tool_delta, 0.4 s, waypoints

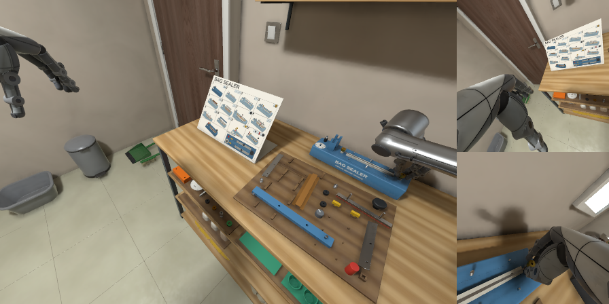R 632 480 442, 4 100 -1, 99 -4 -16, 12, tips 16 36 134, 26 63 136, 7 65 135, -11 47 60. L -374 153 356, 0 100 0, -6 0 -100, 104, tips 9 10 133, 25 -112 135, 6 -113 135, -11 -113 131. Base. Camera 567, 0 65 76, 100 0 0

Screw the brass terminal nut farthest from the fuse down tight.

R499500500500504410510t499496500i500506499m500506499r500497507 L500501500500500500500
